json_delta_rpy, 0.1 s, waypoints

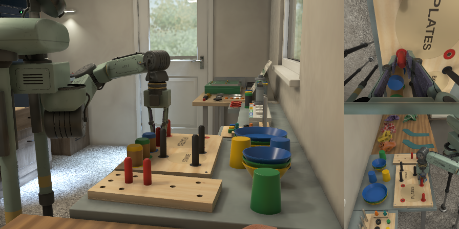R 510 113 70, 0 0 -100, 97 -26 0, 24. Base. Camera 501 -1106 351, 5 98 -18, 100 -5 -1

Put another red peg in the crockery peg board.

{"arm": {"position": {"x": -0.1, "y": -0.7, "z": 0.1}, "rotation": {"roll": -0.4, "pitch": 0.0, "yaw": -0.3}, "grip": 0.25}, "base": {"forward": 0.4, "left": 0.3, "turn_left": 0.1}}
